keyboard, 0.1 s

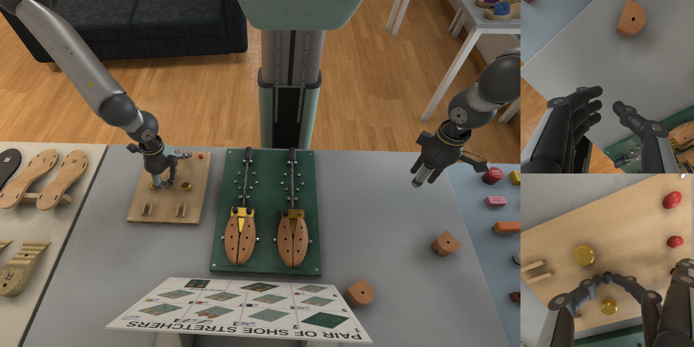R -296 757 502, 0 100 0, 31 0 95, 13, tips 0 -16 146, 23 99 133, 0 15 147, -23 101 130. L 390 638 420, 1 100 0, -68 0 -74, 15, tips 0 17 145, 23 -16 147, 0 -15 147, -23 -15 147. Base. Camera 775, -2 82 57, 100 2 0

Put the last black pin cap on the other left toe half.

R> x13 thumb 0 3 -1 index 0 -3 3 middle 0 -5 -2 ring 0 -3 2 L> x1
